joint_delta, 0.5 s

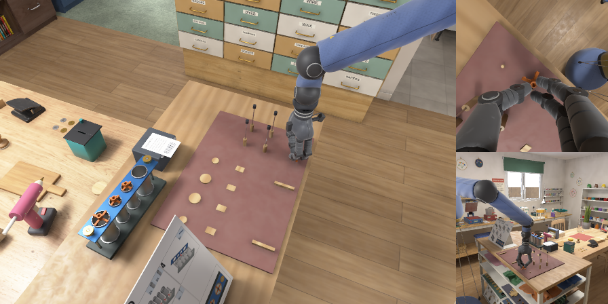R joints 86 60 -119 99 -60 -5 -20, 641 -492 47, -7 1 -100, -84 54 6, 2, tips 0 -12 176, 15 17 178, -15 7 177. Torso joints 947. Base. Camera 366 212 909, 41 -49 -77, -75 -66 2

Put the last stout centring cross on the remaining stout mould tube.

R573484517547417530496498t500504498i500494498m500501500 B500500500
